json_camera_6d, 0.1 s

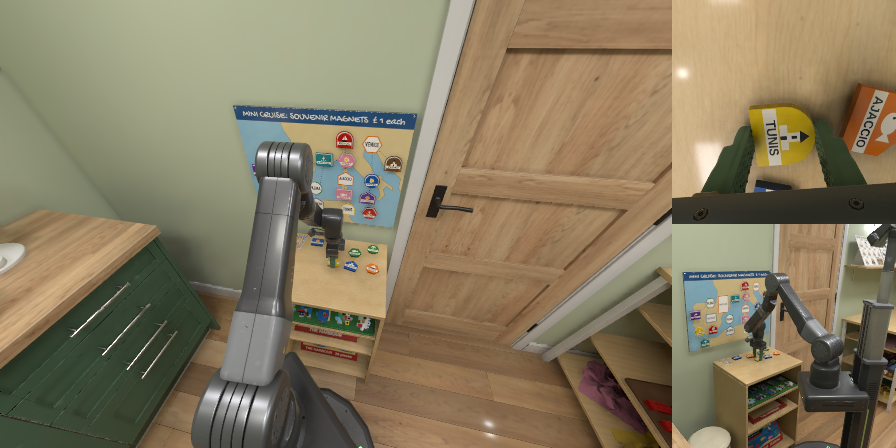R -10 154 949, 0 77 64, 10 -64 77, 46. Base. Head -40 40. Camera 742, 0 -77 -64
{"arm": {"position": [-0.010, 0.154, 0.949], "rotation": [-0.995, -0.063, 0.073, 0.096, -0.636, 0.765], "gripper": 0.046}, "base": [0.000, 0.000, 0.000], "head": [-0.699, 0.694]}

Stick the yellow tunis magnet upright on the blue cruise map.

{"arm": {"position": [-0.010, 0.151, 0.947], "rotation": [-0.995, -0.064, 0.078, 0.101, -0.653, 0.750], "gripper": 0.036}, "base": [0.000, 0.000, 0.000], "head": [-0.698, 0.694]}
